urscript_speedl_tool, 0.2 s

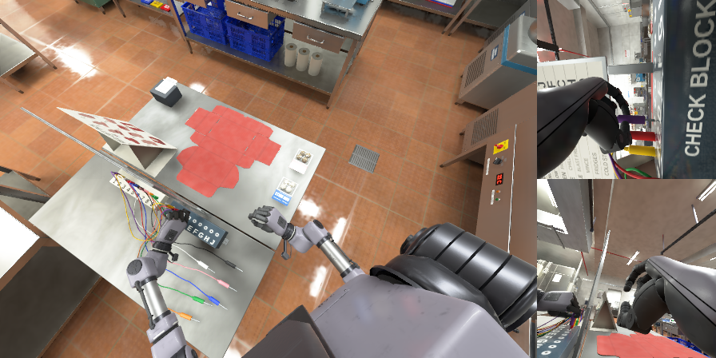R -70 686 107, -93 28 24, -16 -89 42, 8, tips 15 30 108, 22 63 109, 5 43 74, -11 40 66, -27 38 60. L -380 758 150, -30 41 86, -80 39 -46, 0, tips 12 -35 108, 22 -55 109, 5 -45 63, -12 -43 55, -28 -40 50. Base. Head -34 69. Camera 861, 0 93 36, 100 0 0

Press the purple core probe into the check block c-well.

speedl(in_tool([0.000, 0.000, 0.000, 0.00, 0.00, 0.00]), a=5) # right
rq_move(233) # right
set_thumb([0.000, 0.000, 0.000]) # right
set_index([0.000, 0.000, 0.000]) # right
set_middle([0.000, 0.000, 0.000]) # right
set_ring([0.000, 0.000, 0.000]) # right
set_little([0.000, 0.000, 0.000]) # right
speedl(in_tool([0.017, 0.008, 0.008, 0.00, 0.00, 0.00]), a=5) # left
rq_move(255) # left
set_thumb([0.003, -0.016, -0.010]) # left
set_index([0.000, 0.015, -0.012]) # left
set_middle([0.000, 0.000, 0.000]) # left
set_ring([0.000, 0.000, 0.000]) # left
set_little([0.000, 0.000, 0.000]) # left
set_base([0.000, 0.000, 0.00])
set_head([0.00, 0.00])
